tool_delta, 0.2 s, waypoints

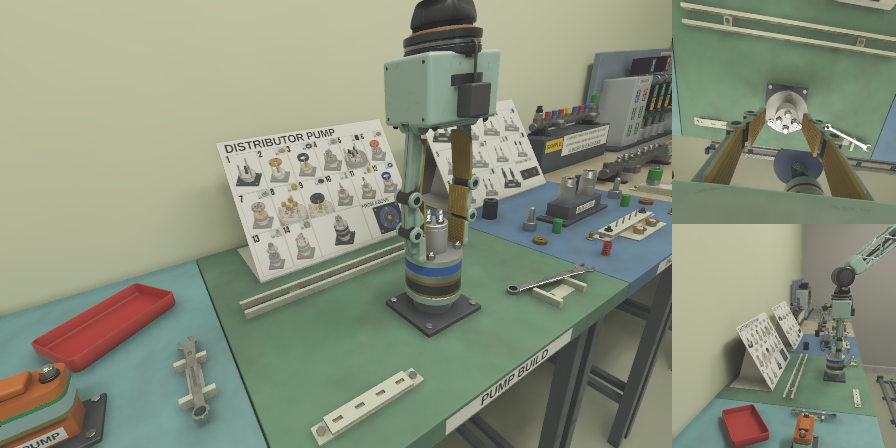R 132 209 439, 0 100 -1, 87 0 50, 72. Base. Camera 344, -3 37 93, 100 9 0

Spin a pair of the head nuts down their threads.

R473498500500501500499 B500500500
